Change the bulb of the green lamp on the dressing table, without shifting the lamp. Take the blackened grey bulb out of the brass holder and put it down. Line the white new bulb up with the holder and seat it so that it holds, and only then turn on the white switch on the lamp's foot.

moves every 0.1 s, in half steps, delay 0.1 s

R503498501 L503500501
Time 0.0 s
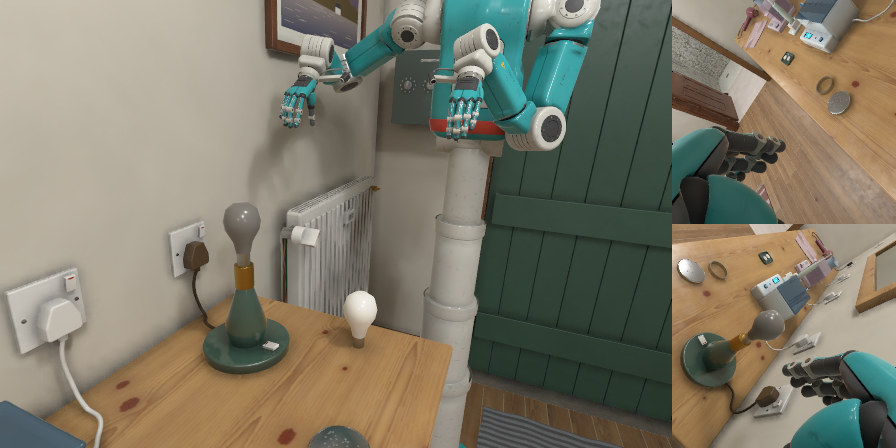C518 R487509453500600500461500408063t510492581i514569582m503570583r492570580l481569568e508480520 L554509419500600500539500592063t510508581i514431582m503430583r492430580l481431568e601508446

R501502493
R495508480498502501500
R488514459496504502500
R483522438496506502500
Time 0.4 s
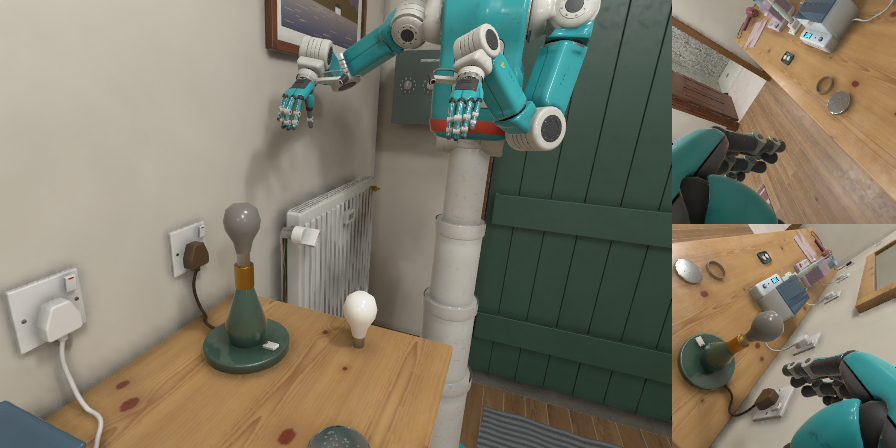C518 R486511448500600499460499409063t510492581i514569582m503570583r492570580l481569568e505479516 L554509419501600500539500592063t510508581i514431582m503430583r492430580l481431568e601508446

R477528425496508502500
R473530422495508502500e462500427
R471530421495508504500e486534421 L505498502
R471532417495508504500
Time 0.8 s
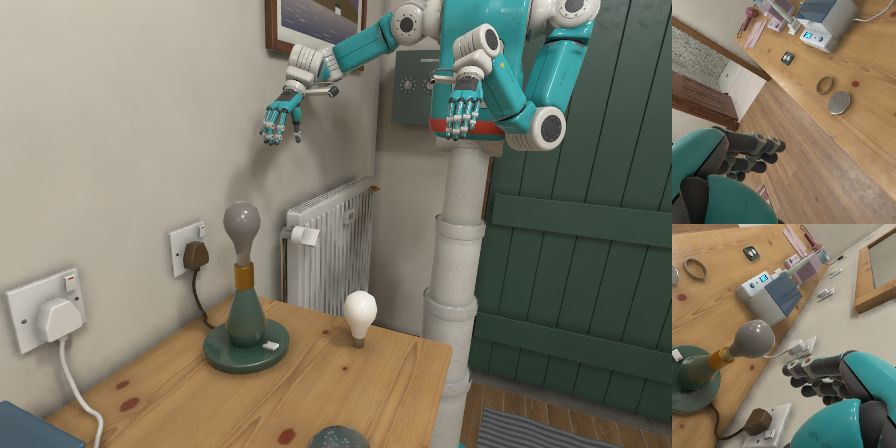C518 R479517431498600497454496411063t510492581i514569582m503570583r492570580l481569568e498480501 L554509419501600500539500592063t510508581i514431582m503430583r492430580l481431568e601508446

R473534411495508502500
R474534409495508502500
R475532410495508502500
R476530419495508502500
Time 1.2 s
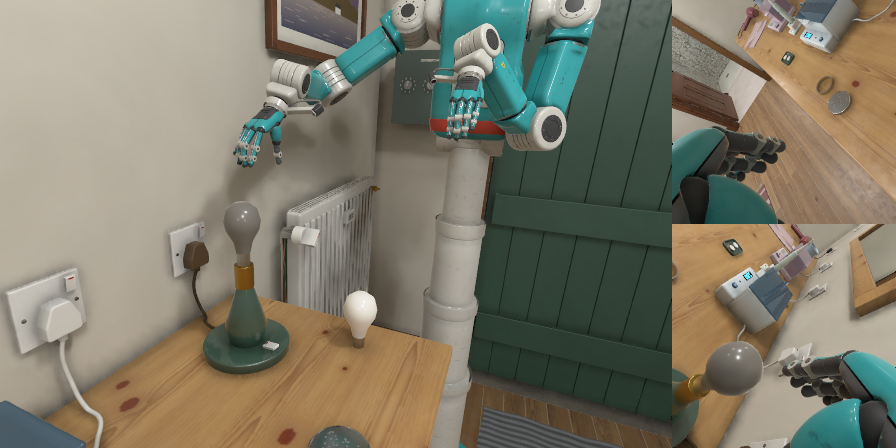C518 R472525412496600493449492415063t510492581i514569582m503570583r492570580l481569568e501489480 L554509419501600500539500592063t510508581i514431582m503430583r492430580l481431568e601508446

R483524433
R492516453497502503500
R498508472
R502502490498502501500
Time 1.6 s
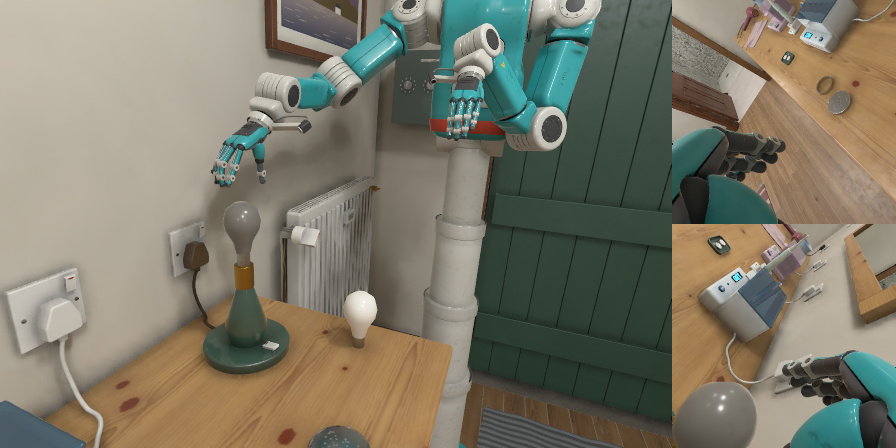C518 R469529400494600492446490416063t510492581i514569582m503570583r492570580l481569568e505488466 L554509419501600500539500592063t510508581i514431582m503430583r492430580l481431568e601508446

hold
hold
hold
hold
hold
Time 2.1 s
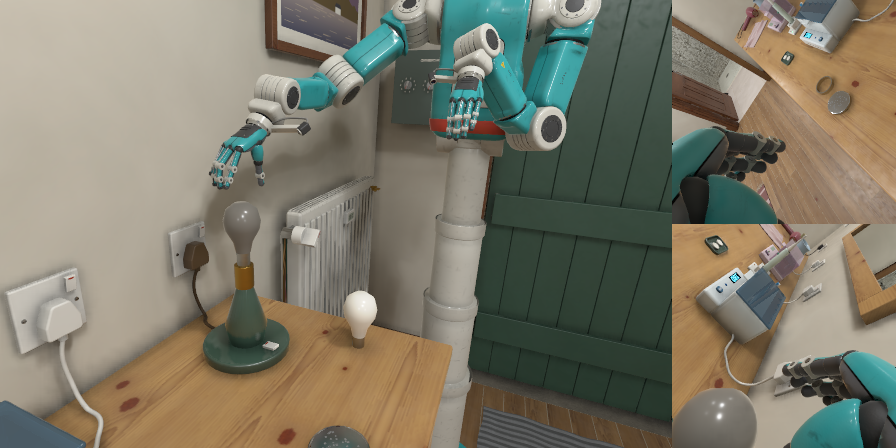C518 R469529400495599491446490417063t510492581i514569582m503570583r492570580l481569568e505488465 L554509419501600500539500592063t510508581i514431582m503430583r492430580l481431568e601508446

R506496504
hold
R506496504
hold
hold
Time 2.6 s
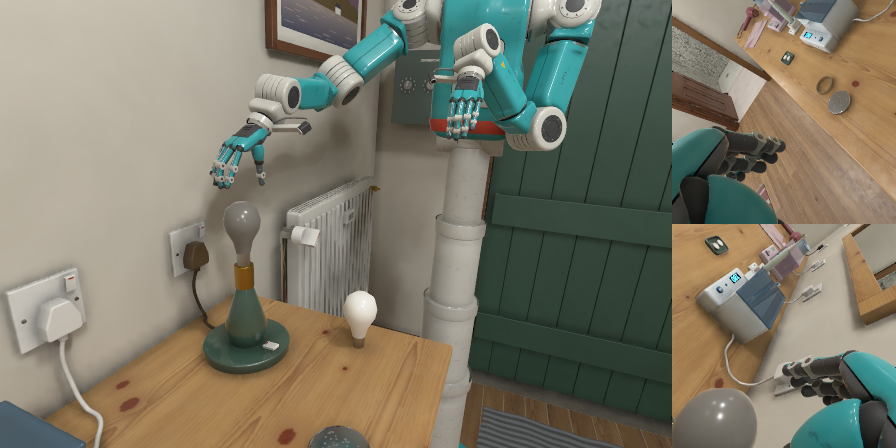C518 R469529400494599492446490416063t510492581i514569582m503570583r492570580l481569568e505488466 L554509419501600500539500592063t510508581i514431582m503430583r492430580l481431568e601508446

hold
L503500501
L503504501e500502489
L503508503e503506483
Re496510500 L503510503e501510484
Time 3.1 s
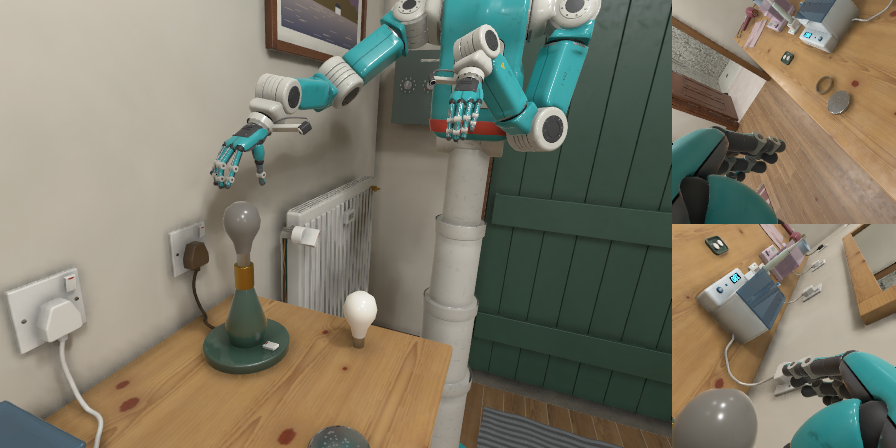C518 R469529400494599491446490417063t510492581i514569582m503570583r492570580l481569568e505489466 L554510419501600500539500592063t510508581i514431582m503430583r492430580l481431568e602509444

Re496512500 L503514501e500514489
R503496503e494516501 L503520501e498520495
Re494518501 L503522501e498524496
Re494520501 L503526503e497528497
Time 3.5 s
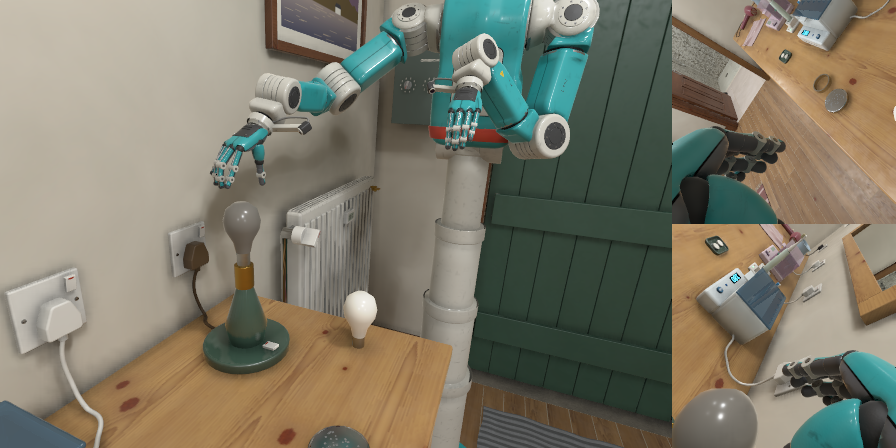C518 R469529400494599491446490417063t510492581i514569582m503570583r492570580l481569568e503493467 L554515419501600500539500592063t510508581i514431582m503430583r492430580l481431568e602513443

R505496502e493522499 L503530503e497530499
Re493524499 L504532500e497534499
Re492526497 L504534500e497536497
Re492528497 L503538501e497540497
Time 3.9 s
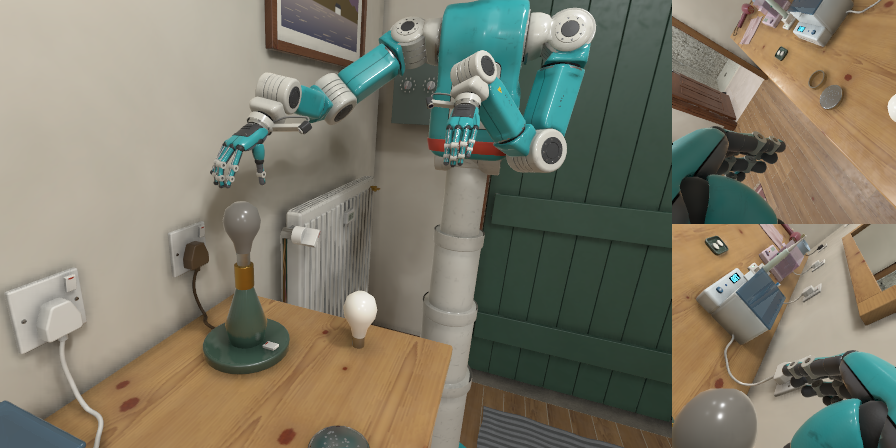C518 R469529400495599491446490417063t510492581i514569582m503570583r492570580l481569568e502498468 L554522419501600500539500592063t510508581i514431582m503430583r492430580l481431568e602520443

Re491528495 L503540501e497540497
Re491528495 L503542503e499540498
Re491526495 L503542503e499542498
Re492526493 L503544501e499542498
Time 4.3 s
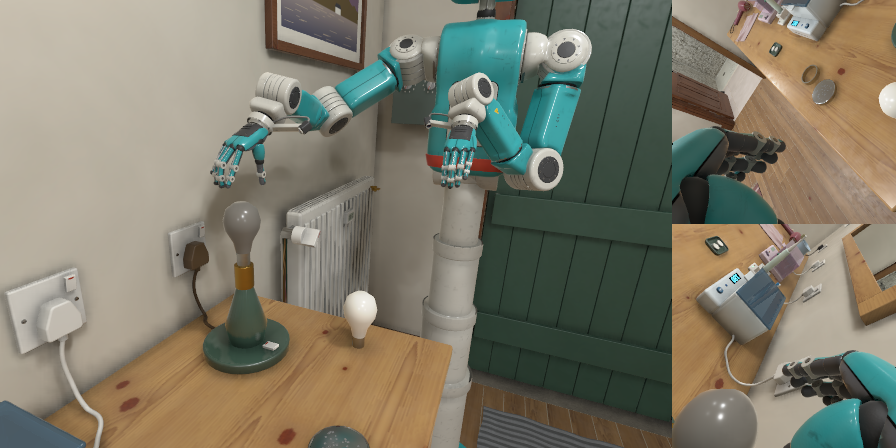C518 R469529400494599491446490417063t510492581i514569582m503570583r492570580l481569568e500505468 L554531419501600500539500592063t510508581i514431582m503430583r492430580l481431568e602529443

Re494526492 L503544501e500542500
Re493526490 L503544501e502542499
Re493526490 L503544501e502542499
Re493524490 L503542503e499542498
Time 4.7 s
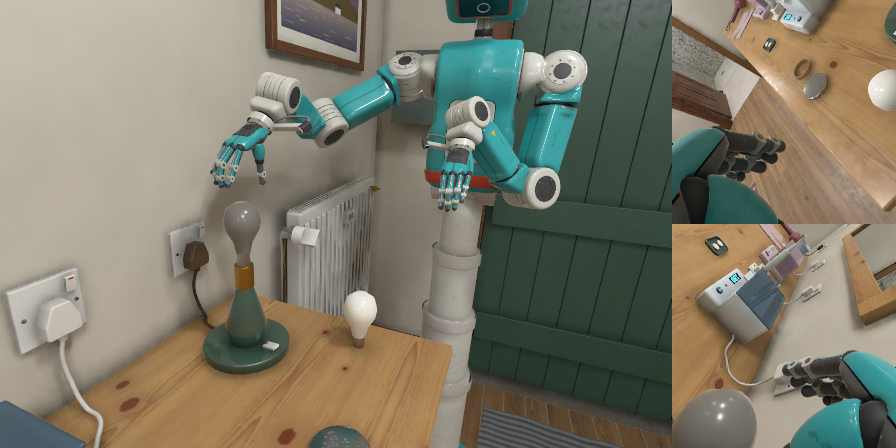C518 R469529400495599491446490417063t510492581i514569582m503570583r492570580l481569568e498511467 L554541419500600500539500592063t510508581i514431582m503430583r492430580l481431568e603538443

Re493524490 L505542502e499542498
Re494524487 L504542500e497542499
Re496524486 L503540501e497542497
Re496524486 L503538501e494540496
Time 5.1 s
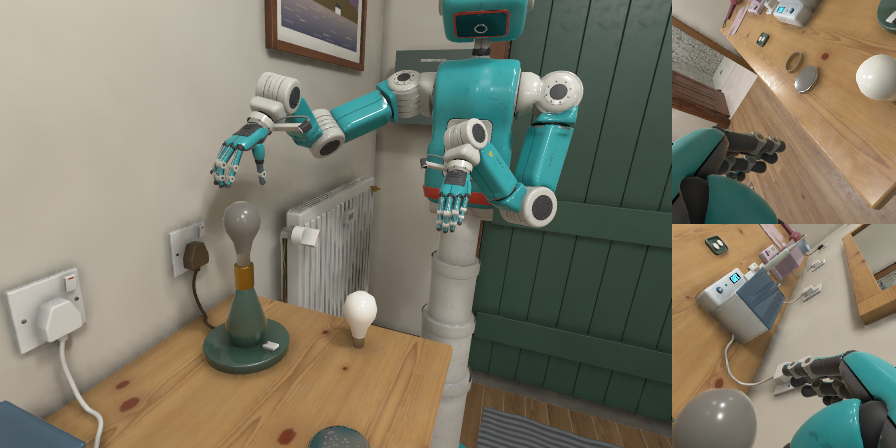C518 R469529400495599492446490417063t510492581i514569582m503570583r492570580l481569568e496516466 L554550419501600500539500592063t510508581i514431582m503430583r492430580l481431568e603548443

Re496522486 L503534501e493540494
Re496522486 L503532503e491540495
Re498520486 L503530503e491538495
R503500503e499516487 L503526501e493532494
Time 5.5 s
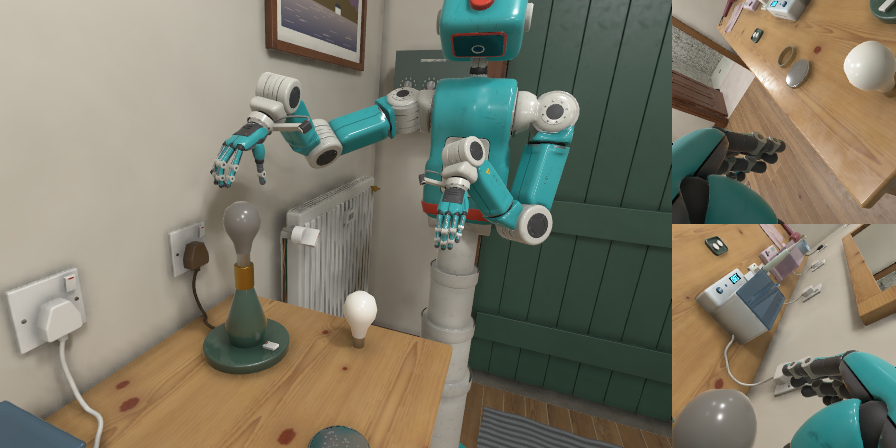C518 R469529400494599491446490417063t510492581i514569582m503570583r492570580l481569568e495521463 L554558419501600500539500592063t510508581i514431582m503430583r492430580l481431568e602556443

Re500512489 L503522501e497524497
Re500510491 L503520501e499518498
Re500508491 L503516503e499516498
L503512501e497512499
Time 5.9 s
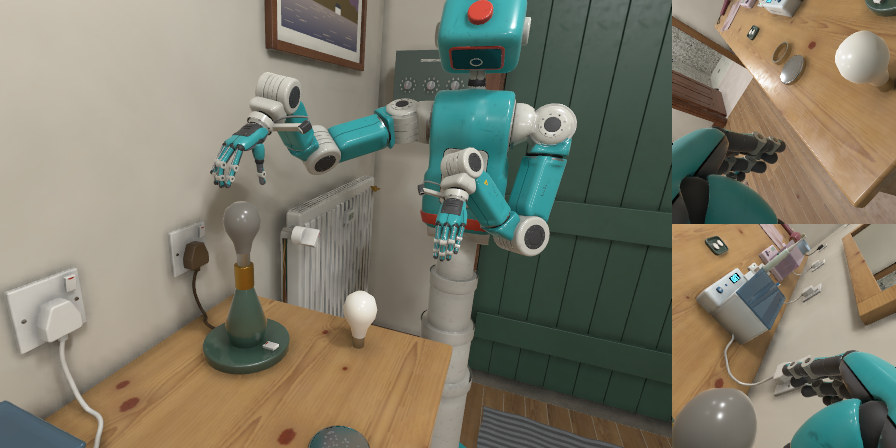C518 R469529400494599491446490417063t510492581i514569582m503570583r492570580l481569568e495523462 L554562419501600500539500592063t510508581i514431582m503430583r492430580l481431568e602561442

L503508501e497508499
hold
hold
hold
R503512501
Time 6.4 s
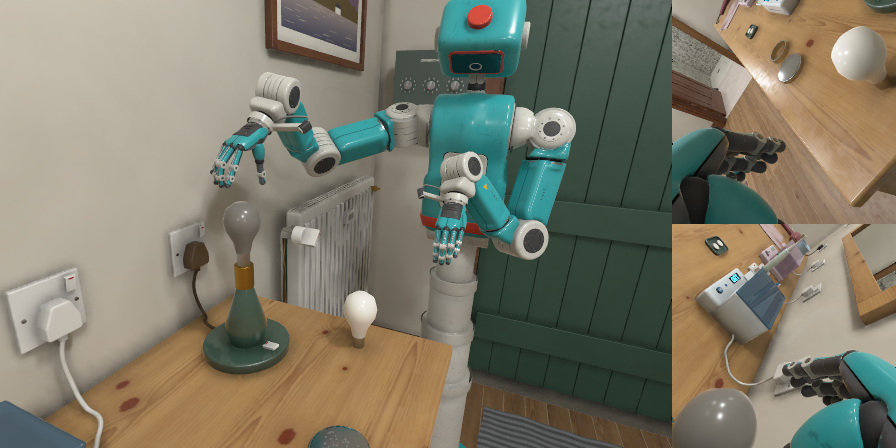C518 R469529400494599491446490416063t510492581i514569582m503570583r492570580l481569568e495524462 L554563419501600500539500592063t510508581i514431582m503430583r492430580l481431568e601562442

R500526500
R497538499
R497544499
R499542498
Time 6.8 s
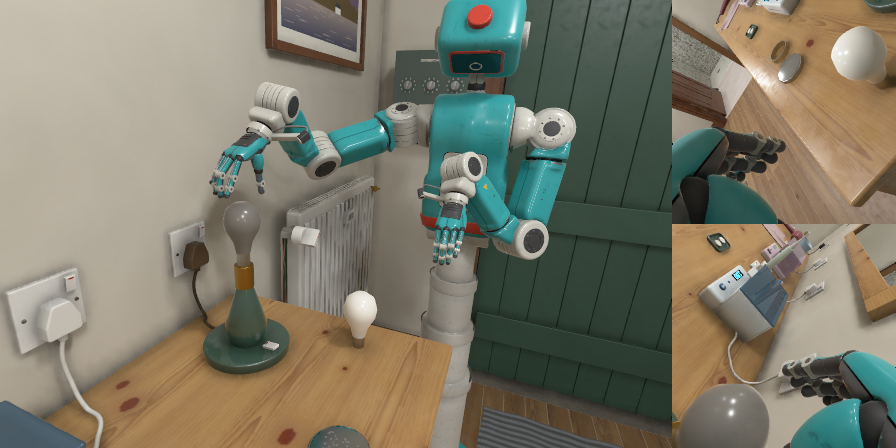C518 R468535400495599492446490416063t510492581i514569582m503570583r492570580l481569568e495527463 L554563419501600500539500592063t510508581i514431582m503430583r492430580l481431568e602562442

R502538499
R502532499
R502524499
R503514501
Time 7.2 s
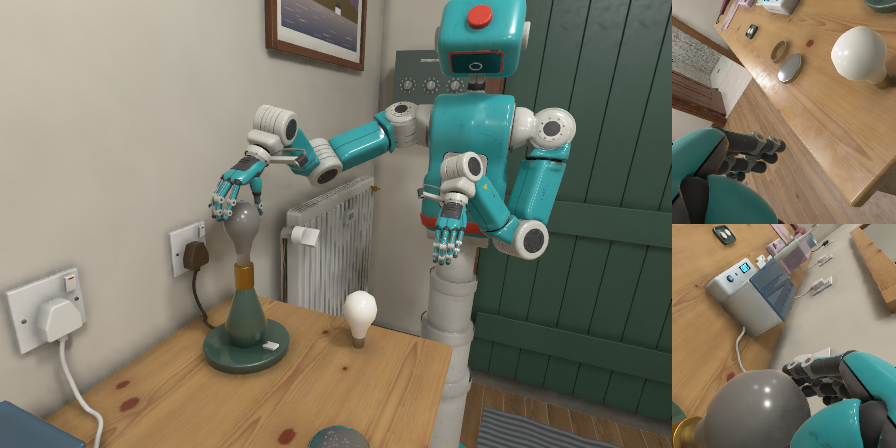C518 R468543399495599491446490417063t510492581i514569582m503570583r492570580l481569568e496531464 L554563419501600500539500592063t510508581i514431582m503430583r492430580l481431568e602562442

hold
hold
Rt500505501i500496501m500495500r500495500l500497502
Ri500495501
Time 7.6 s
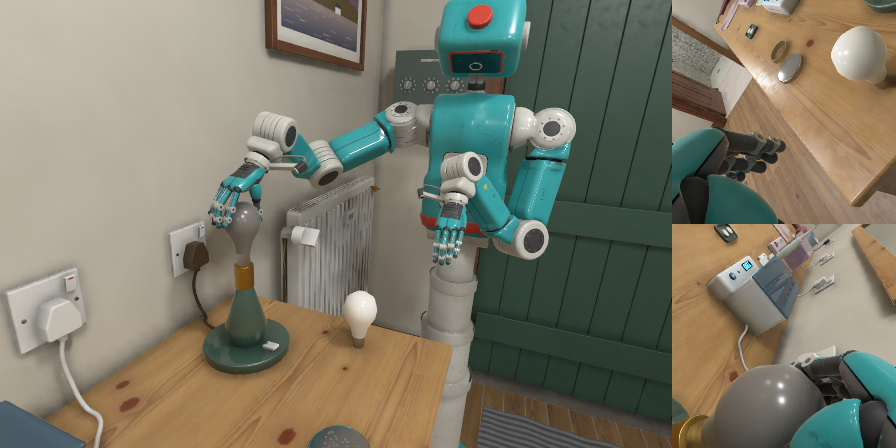C518 R468544399494599491446490417063t510494582i514568582m503569583r492569580l481568568e496531464 L554563419501600500539500592063t510508581i514431582m503430583r492430580l481431568e602562442

Rt500506500i500494500m500495500r500495500l500496502
Rt500505500i500496500m500495500r500495500l500496502
Rt500499500i500501500m500495500r500495500
Rt500501500i500500501m500499500r500494500l500496502
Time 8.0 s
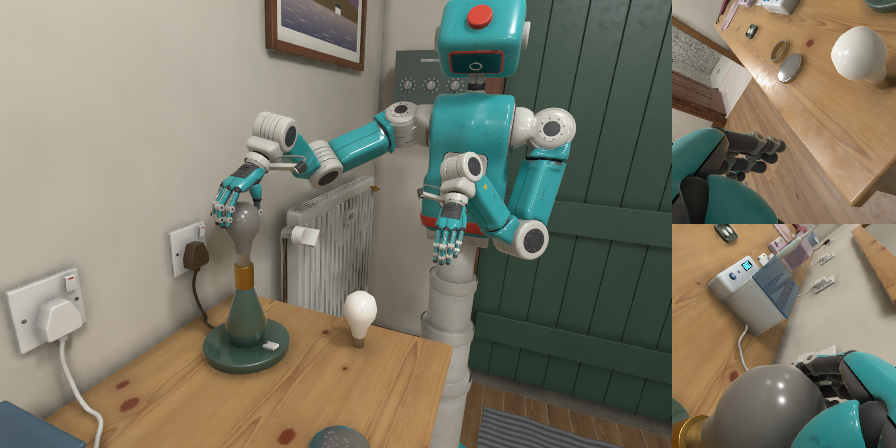C518 R468545399495599491446490417057t510497582i514564583m503563583r492562580l481563571e496531464 L554563419501600500539500592063t510508581i514431582m503430583r492430580l481431568e602562442

Rt500515501i500493501m500498500l501496501
Rt501526499i500486500m500494500r500498500
Rt501533496i499482500m500490500r500496500
Rr500495500
Ri499483500
Rr501495500
hold
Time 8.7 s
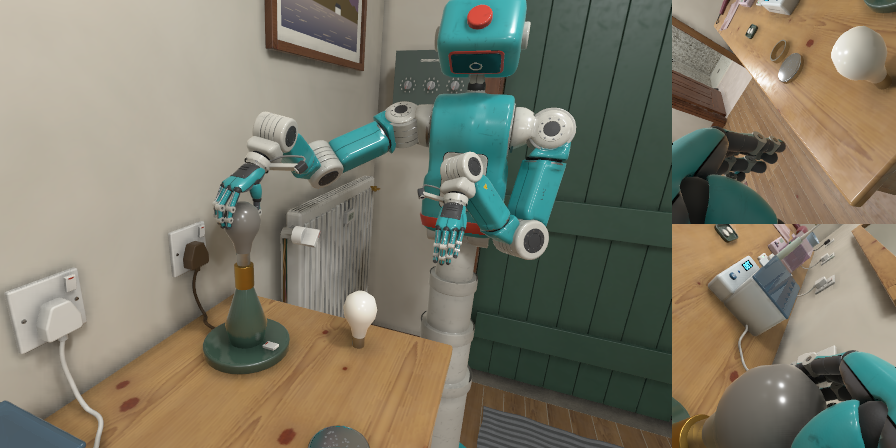C518 R468545399495599492446490416053t510500582i514563583m502563583r492559580l482559572e496531464 L554563419501600500539500592063t510508581i514431582m503430583r492430580l481431568e602562442

hold
R503492501
R503486501
R503474503
R503470503
R503470503
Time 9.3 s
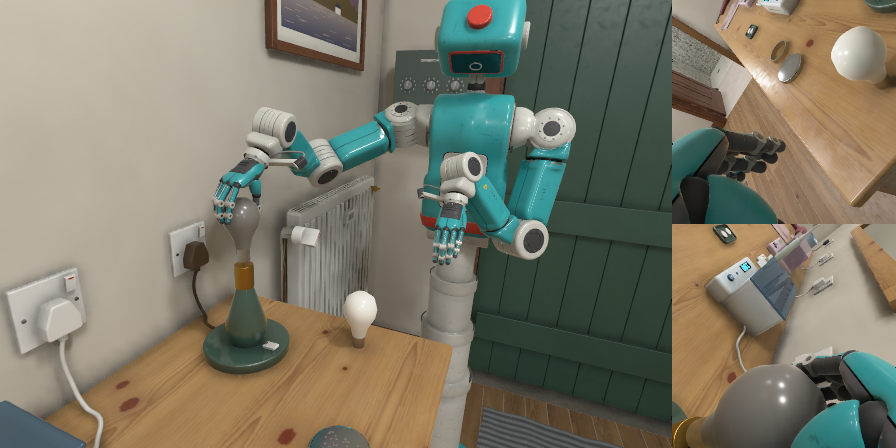C518 R468541399495599491446490416053t511500582i514563583m502563583r492559580l482559572e496529463 L554563419501600500539500592063t510508581i514431582m503430583r492430580l481431568e602562442

R505474502
R505484502
R503494501
hold
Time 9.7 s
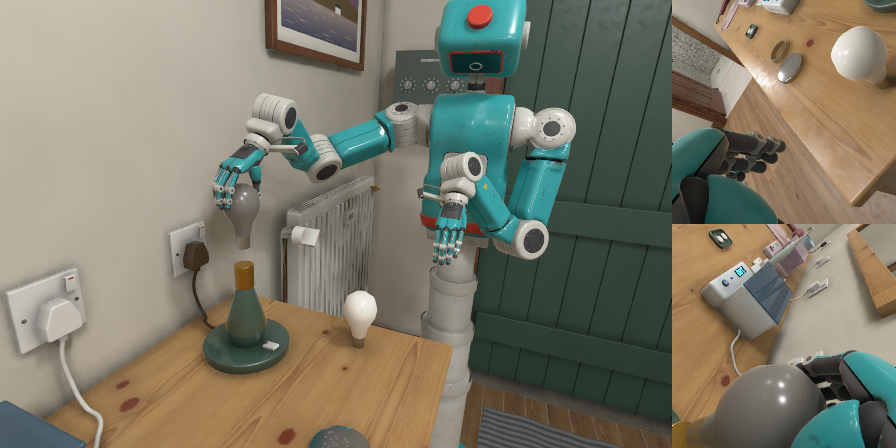C518 R468537399495599491446490417053t511500582i514563583m502563583r492559580l482559572e496527462 L554563419501600500539500592063t510508581i514431582m503430583r492430580l481431568e602562442

hold
R515500495500494500500
R532506488500490500500
R553512476500482500500
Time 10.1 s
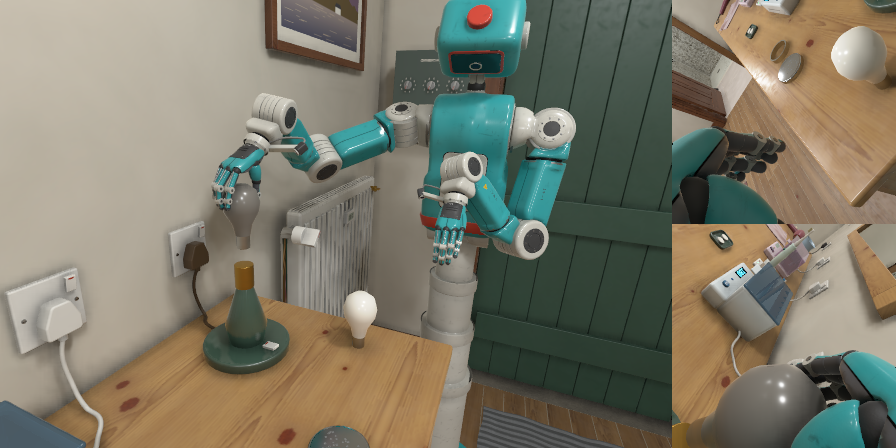C518 R469537398495599491448490415053t511500582i514563583m502563583r492559580l482559572e496528462 L554563419501600500539500592063t510508581i514431582m503430583r492430580l481431568e602562442

R568518467500476500500
R577526461500472500500
R578538460500470500500
R574554464500472500500
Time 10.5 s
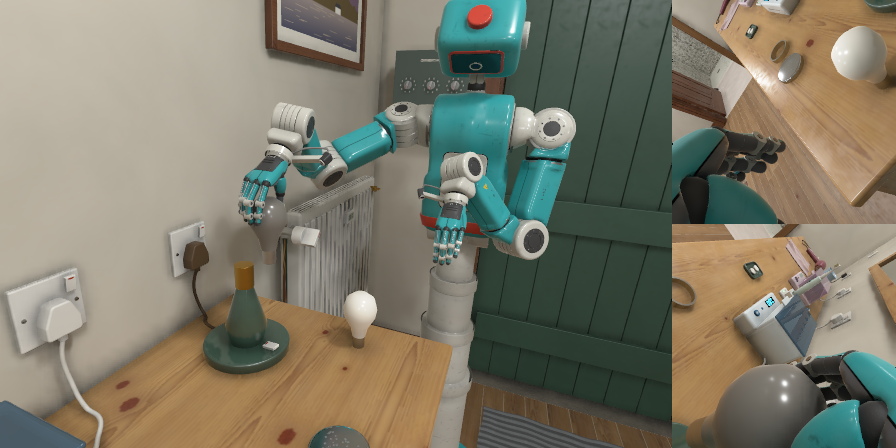C518 R483542390496600491464490407053t511500582i514563583m502563583r492559580l482559572e500532458 L555563419501600500539500592063t510508581i514431582m503430583r492430580l481431568e602562442

R565566468500476500500
R551578477500480500500
R538588483500484500500
R531592486500488500500t499531496m501490499
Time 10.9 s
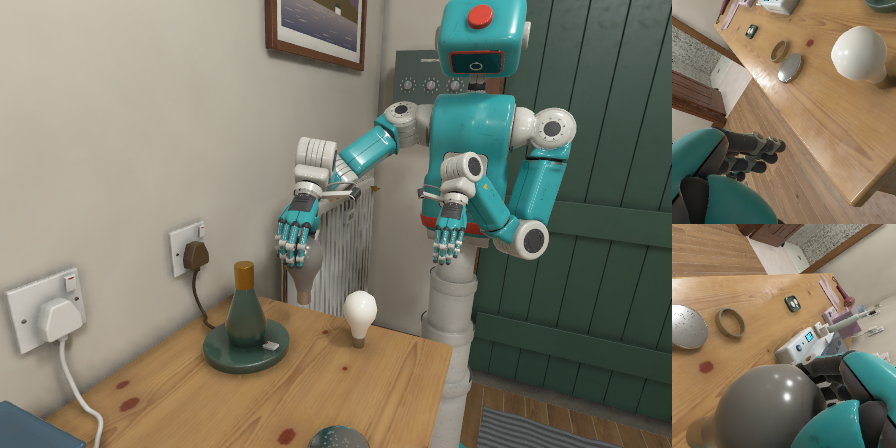C518 R496558384498600491481490402053t511500582i514563583m502563583r492559580l482559572e506539456 L554563419501600500539500592063t510508581i514431582m503430583r492430580l481431568e601562442

R528590489500490500500
R522582495498492501500
R514568496498494501500
R506550499
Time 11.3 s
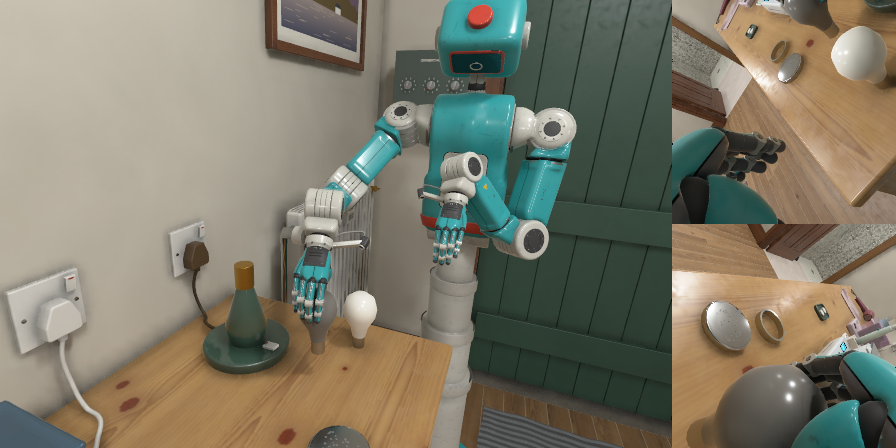C518 R500577381499599490488490401053t509500582i514563583m503563583r492559580l482559572e511544455 L554563419501600500539500592063t510508581i514431582m503430583r492430580l481431568e601562442

R505536502
R503524503t502531496
R503516503
hold
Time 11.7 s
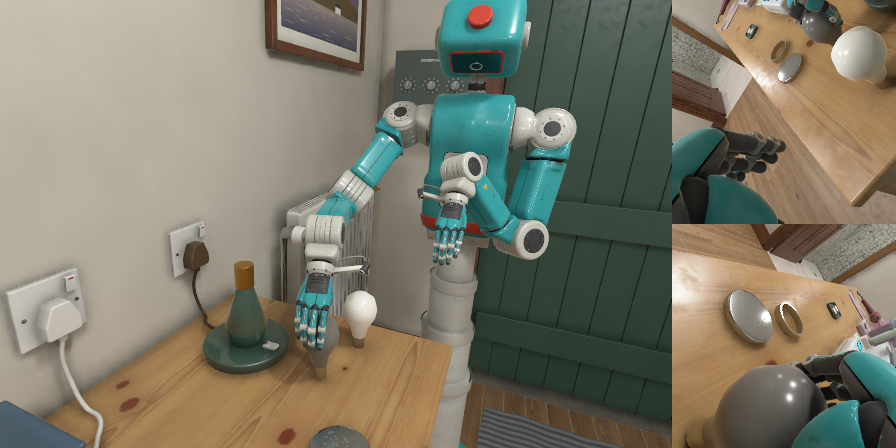C518 R501585381499599490488490401053t510500582i514563583m503563583r492559580l482559572e513545455 L554563419501600500539500592063t510508581i514431582m503430583r492430580l481431568e601562442

hold
hold
Rt501523498i499487500m500493499r501496500
Rt500508500i499496500m500498500r500499500
R502502504t500499500i500501500m500501500r500501500l500501500
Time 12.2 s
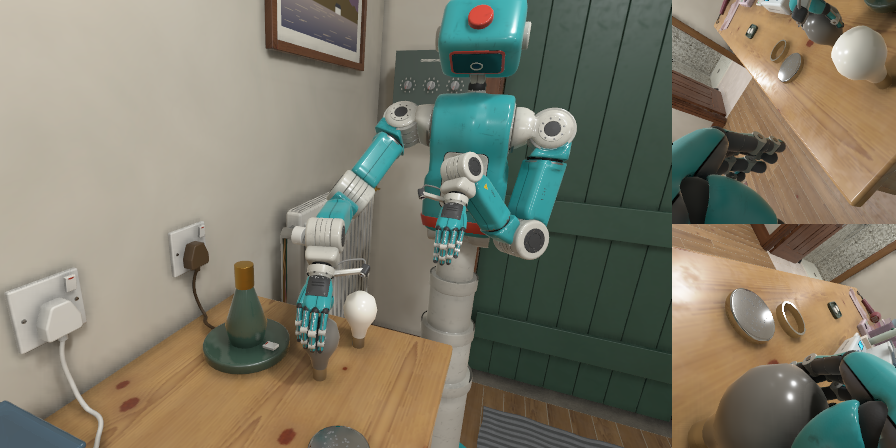C518 R501585381499599490488490401053t510500582i514563583m503563582r492559580l482559572e513545454 L555563419501600500539500592063t510508581i514431582m503430583r492430580l481431568e601562442

Rt500497500i500503500m500503500r500503500l500503499
Rt500496500i500503500m500505500r500505500l500504499
Rt500494499i500505499m500506500r500507500l500509496
Rt500496499m500504500r500507500
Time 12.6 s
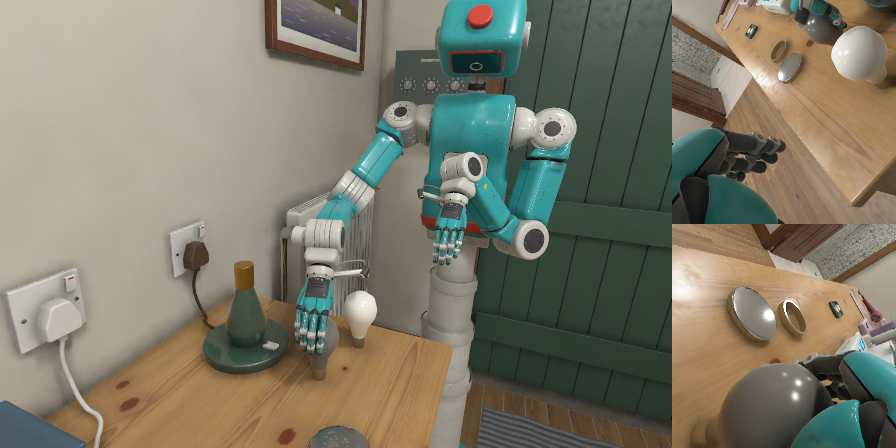C518 R501586381499599490488490401062t510495582i514567583m503567583r492564580l482563570e513545455 L554563419501600500539500592063t510508581i514431582m503430583r492430580l481431568e601562442

Ri500502500r500505500
Rl499501499
hold
hold
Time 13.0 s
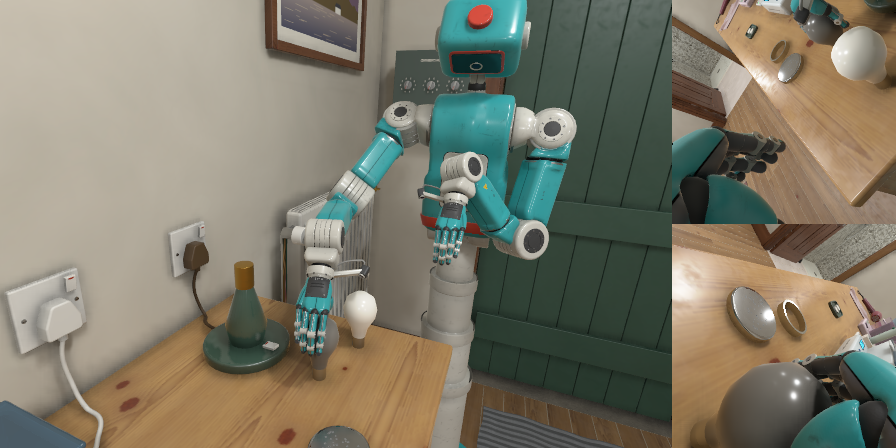C518 R501585381499599490488490401063t510492581i514570582m503570583r492570580l482568568e513545455 L554563419501600500539500592063t510508581i514431582m503430583r492430580l481431568e601562442

Rl500499501
hold
hold
Rl500501500
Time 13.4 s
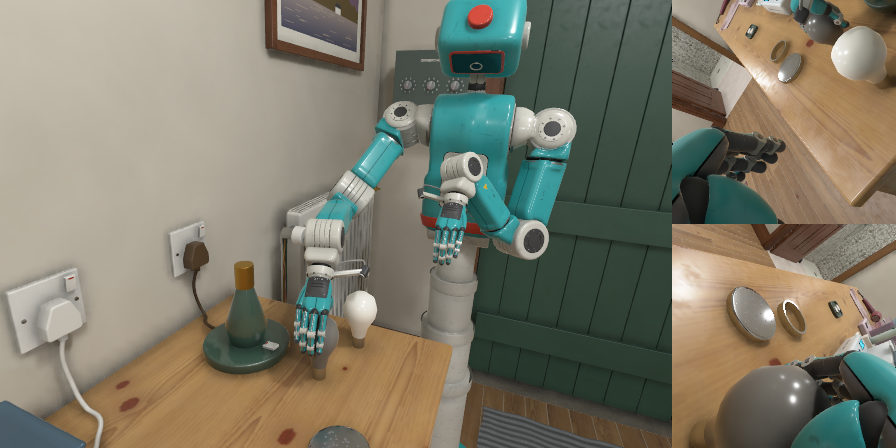C518 R501585381499599490488490401063t510492581i514569582m503570583r492570580l481568568e513545455 L554563419501600500539500592063t510508581i514431582m503430583r492430580l481431568e601562442

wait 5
R503496503
R503484503
R502470505
R503454507
R507444510500498500500
